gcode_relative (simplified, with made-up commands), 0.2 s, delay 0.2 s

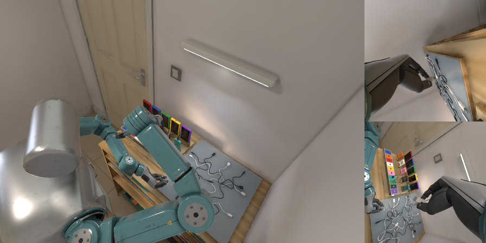R 401 -73 1262, 22 -20 -95, 68 73 0, 2, tips 18 35 124, 18 59 125, 7 45 63. L 434 -77 889, 87 -21 -45, 23 97 -1, 0, tips 15 -38 124, 17 -59 125, 7 -45 63. Base. Camera 128 -465 1843, 49 50 -71, 78 -62 9

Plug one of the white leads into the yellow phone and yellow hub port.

T1 G91 G1 X0.0 Y0.0 Z0.0 A0.0 B0.0 C0.0 S0.0
T2 G91 G1 X-0.4 Y11.6 Z24.1 A0.5 B1.6 C4.4 S0.0
